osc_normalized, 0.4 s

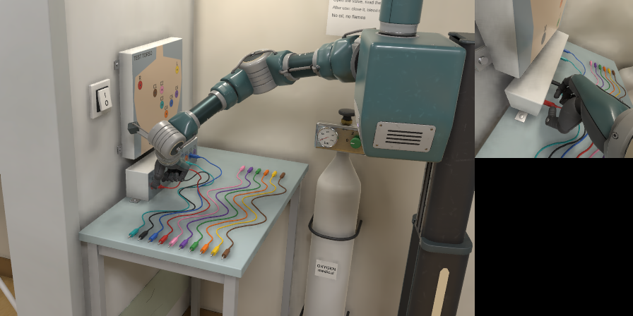R 587 -260 43, 32 -8 -94, -24 -97 1, 10, tips 17 29 106, 17 65 108, 7 44 74, -10 40 64, -22 39 58. Base. Camera 223 1074 656, 11 -93 -36, -99 -13 4

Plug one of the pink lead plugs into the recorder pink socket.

[-0.112, -0.016, 0.080, -0.006, -0.013, -0.196, 0.78, 0.000, 0.000, 0.000, 0.000, 0.000, 0.000, 0.000, 0.000, 0.000, 0.000, 0.000, 0.008, -0.004, -0.001, 0.008, 0.000, 0.000, 0.000]
